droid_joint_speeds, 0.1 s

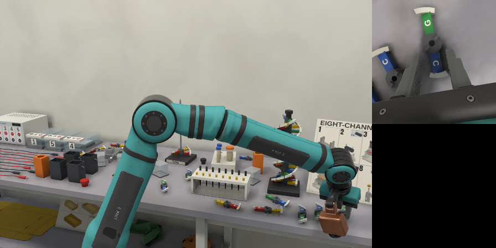R joints 53 17 94 27 54 116, 613 -603 26, 47 -2 -88, -4 -100 0, 34. Base. Camera -494 -777 590, 78 57 -25, 58 -81 -1

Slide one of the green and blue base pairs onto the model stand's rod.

[0.00, 0.00, 0.00, 0.00, 0.00, 0.00, 0.69, 0.000, 0.000, 0.00]
